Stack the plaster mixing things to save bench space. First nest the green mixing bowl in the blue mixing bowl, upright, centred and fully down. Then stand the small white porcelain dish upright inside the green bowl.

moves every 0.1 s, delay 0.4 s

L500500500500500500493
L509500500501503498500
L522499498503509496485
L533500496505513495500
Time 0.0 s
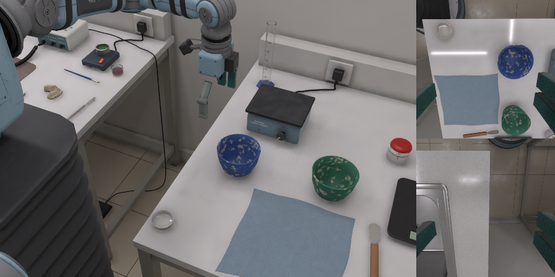C544 R494654285500600500542500591120e442616309 L507668460500600500542500591120e460617495

L539500494506515494490
L540500494506515493500
L540499494506516492490
L539499494507516492500
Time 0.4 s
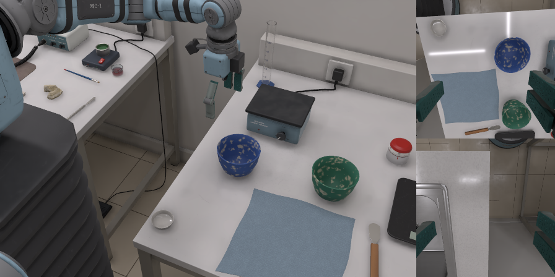C544 R494654285500600500542500591120e442616309 L513668459503600502550497587104e461623492

L540498495507516492490
L540498495506516492500
L541499495506516492490
L541499495507516491500
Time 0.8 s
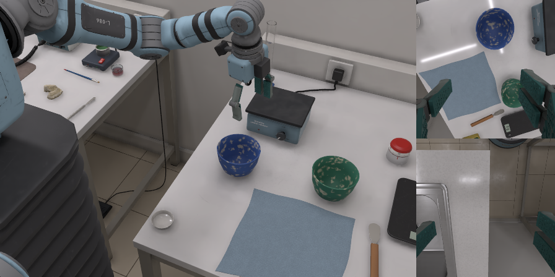C544 R494655285500600500542500591120e442616309 L530668457512599507567487573087e471635475

L541499495507516491491
L542498495506516491500
L540498495506516492494
L537498495506515492500
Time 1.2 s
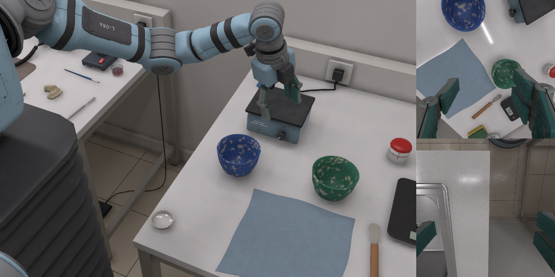C544 R494654285500600500542500591120e442616309 L546668455522597510580476555070e478636462

L532498496505513492500
L522498497503509494500
L510498499
hold
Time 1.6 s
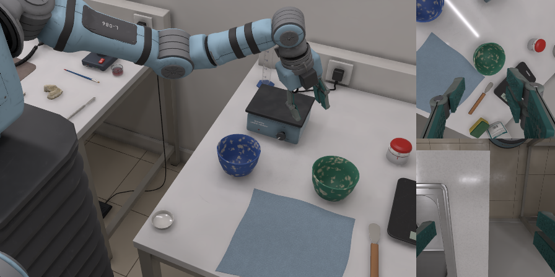C544 R494655285500600500542500591120e442616309 L563668453534593511587464534056e485632452

hold
hold
R499501500 L500501500
R500506500e500506500 L501506500e500506499
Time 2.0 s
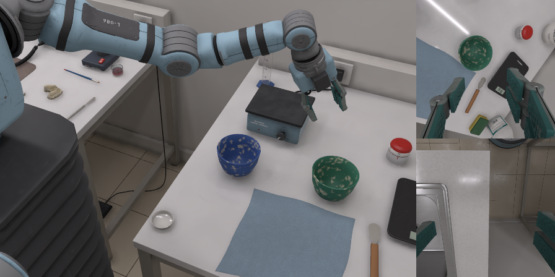C544 R494655285500600500542500591120e442616309 L570667452540591511588459524056e488627448

R500512500e500512500 L500512500e500512499
R500518500e500519500 L500518500e500519500
R500521500e500522500 L500521500e500522500
R500527500e499526500 L500527500e499525499
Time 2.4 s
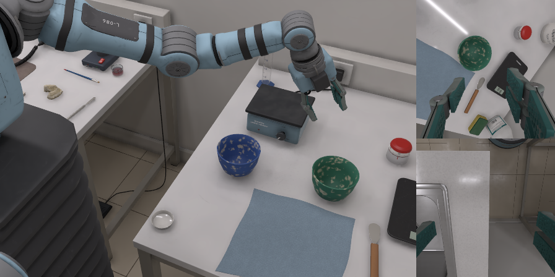C544 R494655285500600500542500591120e442616309 L570667452541591511588458524056e488628448

R500527500e499526500 L500527499e499525499
R499524500e500524500 L500524500e500524499
R499521500e500522500 L500521500e500523500
R499522500e500522500 L499521500e500523500
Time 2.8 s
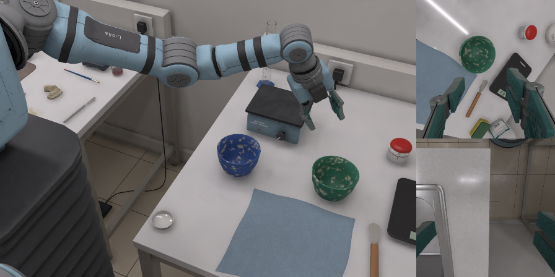C544 R494662285500600500542500591120e442623309 L570674452541591511588458524056e488634448

R500522500e500522500 L499522500e500522500
R500523500e500522500 L500522500e500522500
R500522500e500522500 L500522500e500522500
R500522500e500522500 L500522500e500523500
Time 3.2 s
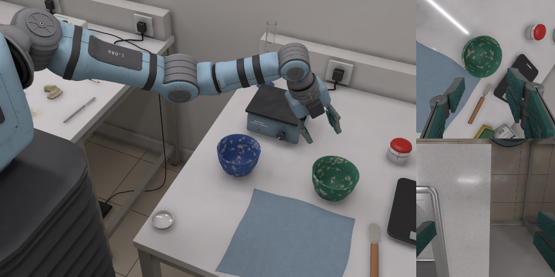C544 R494672285500600500542500591120e442633309 L570685452541591511588458524056e488644448

R500520500e500522500 L500521500e500523500
R500523500e500523500 L500523500e500524500
R500522500e500523500 L500522500e500523500
R499523500e500523500 L499522500e500523500
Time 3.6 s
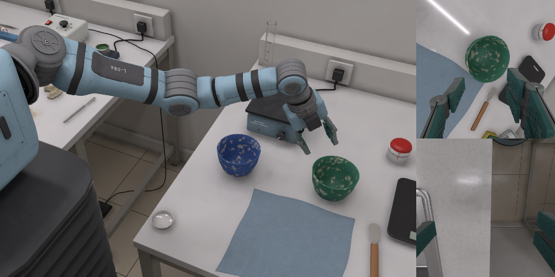C544 R494683285500600500542500591120e442642309 L570696452541591511588458524056e488654448

R499522500e500523500 L499522500e500522500
R500519500e500520500 L500519500e500520500
R500514500e501517499 L500514500e501519500
R500507500 L500507500
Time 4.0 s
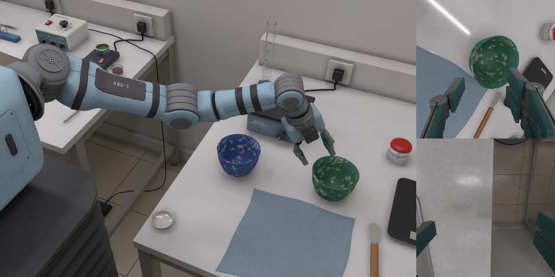C544 R494692285500600500542500591120e442652309 L570705452541591511588458524056e488663448

hold
hold
hold
hold
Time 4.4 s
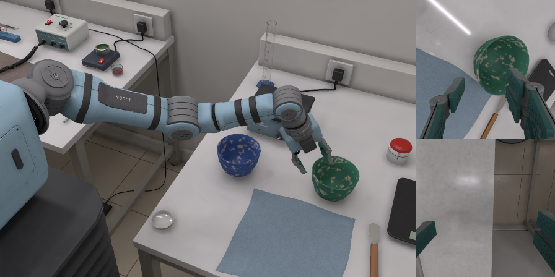C544 R494700285500600500542500591120e442660309 L570712452541591511588458523056e488672448

hold
L502512500500500500490
L505524501500500500480
L507529502
L507528502501500499487
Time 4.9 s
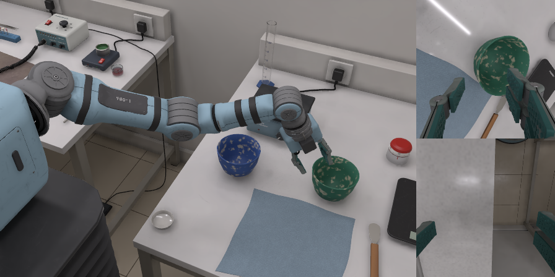C544 R494699285500600500542500591120e442661309 L570712452541591511588458524056e488673448

L505524501
L503517501
L501509501
hold
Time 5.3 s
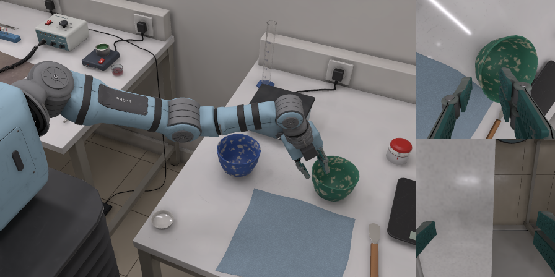C544 R494699285500600500542500591120e442661309 L572720453540591511588458524036e489672446

hold
L500500500500500500489
hold
hold
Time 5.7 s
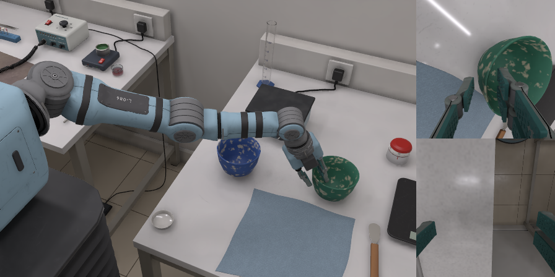C544 R494699285500600500542500591120e442661309 L573727453541591511588458523031e490670444

L500500500
L500500500500500500480
hold
L500500499
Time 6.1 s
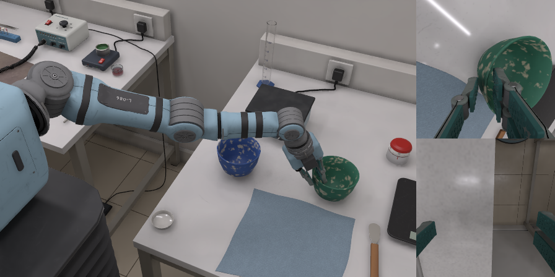C544 R494699285500600500542500591120e442661309 L573727453541591511588458523020e490670444

hold
hold
hold
L492488503499495499500
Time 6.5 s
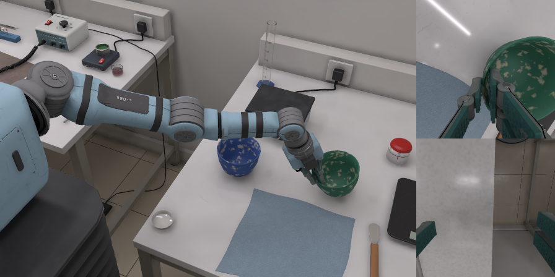C544 R494699285500600500542500591120e442661309 L574727453541591511588458523008e490669444

L483475506498491497500
R499500500 L472467508497488497500
L465464510496486498500
L460465511495484500500
L457469511495484502500
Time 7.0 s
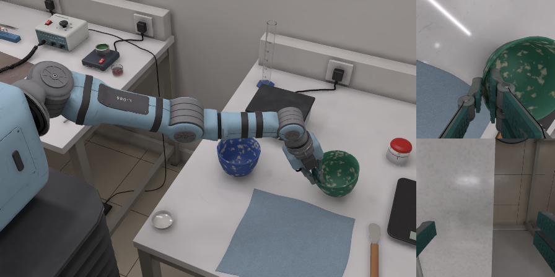C544 R494700285500600500542500591120e442661309 L573726453541590512587457526008e489672445

L453475512494484505500
L451482513494485507500
L450488514493485510500
L449493514493485512500
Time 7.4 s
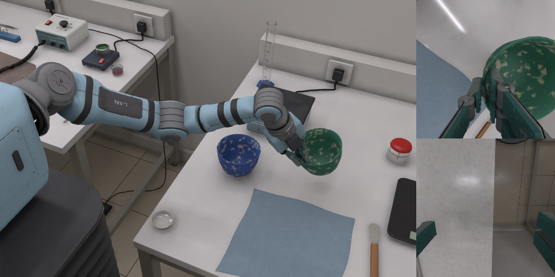C544 R494700285500600500542500591120e442661309 L560711457543589516578455544008e480682458

L450497514493485513500
L453499513494486513500
L459500511495488512500
L467500508496490510500
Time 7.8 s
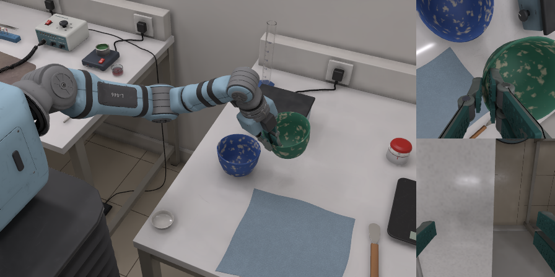C544 R494700285500600500542500591120e442661309 L540703462534593517569464563008e473679474

L480499505497494507500
L491499502
hold
hold
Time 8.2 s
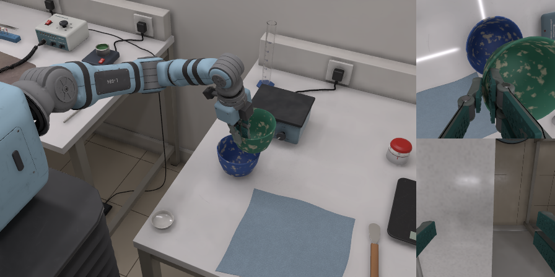C544 R494700285500600500542500591120e442661309 L522703467516598514560480578007e465668489

L500516500501500500500
L500531500
L500537500501500500500
L500531500501500500500
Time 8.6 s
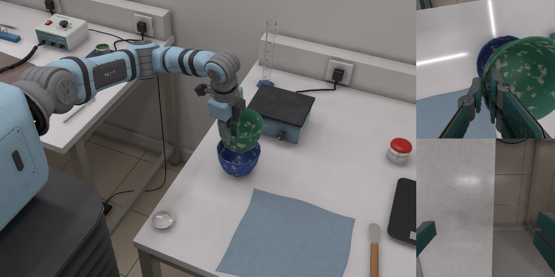C544 R494700285500600500542500591120e442661309 L516703468509599512557485581007e463662493

L499519499
L499507499
hold
hold
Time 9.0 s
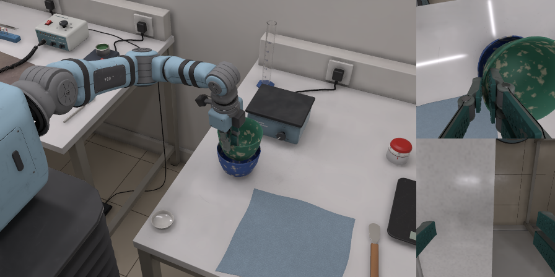C544 R494700285500600500542500591120e442661309 L517712468508599512557485581007e462668492

L500500500
L500502500
L500503500
L500504500
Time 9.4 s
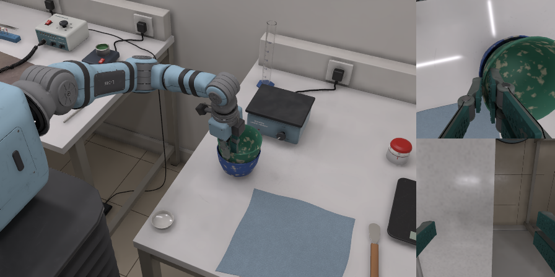C544 R494700285500600500542500591120e442661309 L517717468508599513557485581007e461671491

L500504500
L499505500
L500499500
hold
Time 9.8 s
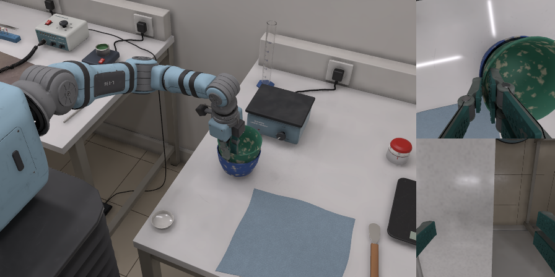C544 R494700285500600500542500591120e442661309 L517718468508599513557485581007e461672490

hold
hold
hold
hold
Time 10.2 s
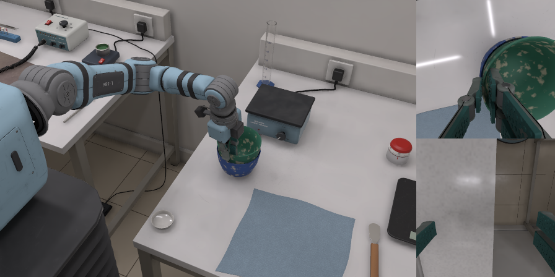C544 R493700285500600500542500591120e442661309 L516719468509599513557484581007e460672491

L500500500500500500514
hold
hold
hold
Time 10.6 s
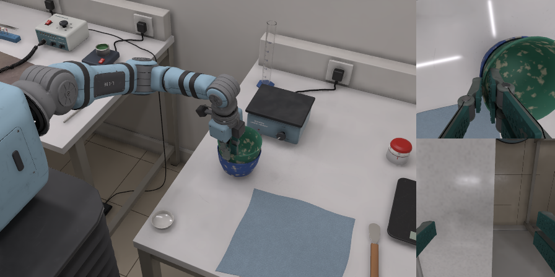C544 R494700285500600500542500591120e442661309 L517719468508599513557485581007e461672490

L499497500
L498484499500501501500
L495472497499502502500
L482473486496504503500
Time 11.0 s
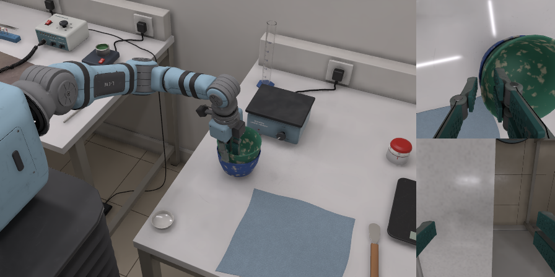C544 R494700285500600500542500591120e442661309 L517719468508599513557485581022e461672490

L467482474494507505500
L457492466492508507500
L455498465492509509500
L454503464491509509500
